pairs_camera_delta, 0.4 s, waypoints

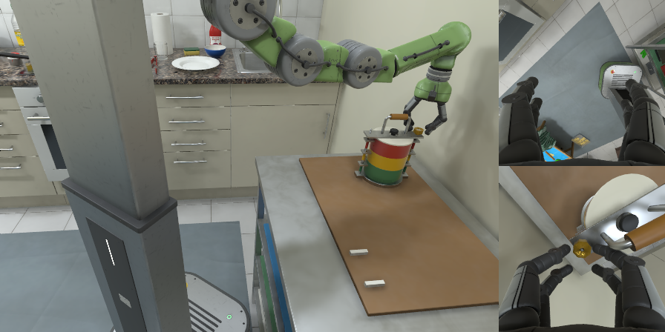R 521 -122 999, -3 83 56, -89 -28 36, 32, tips 19 -24 146, 18 24 147, -18 23 146, -18 -23 147. L -462 -338 1261, -3 83 56, 83 33 -44, 126, tips 18 74 147, 18 -74 147, -18 -74 147, -18 74 147. Base. Camera 629, 3 -83 -56

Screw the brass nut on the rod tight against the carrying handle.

R: position x=-1 y=+0 z=+1 rotation rx=+0.0 ry=-3.7 rz=-2.4 grip=-1 thumb thumb_x=+0 thumb_y=+1 thumb_z=+0 index index_x=+0 index_y=-2 index_z=+0 middle middle_x=+0 middle_y=-1 middle_z=+0 ring ring_x=+0 ring_y=+1 ring_z=+0 | L: position x=+0 y=+0 z=+0 rotation rx=+0.0 ry=+0.0 rz=+0.0 | base forward=+0 left=+0 turn_left=+0.0
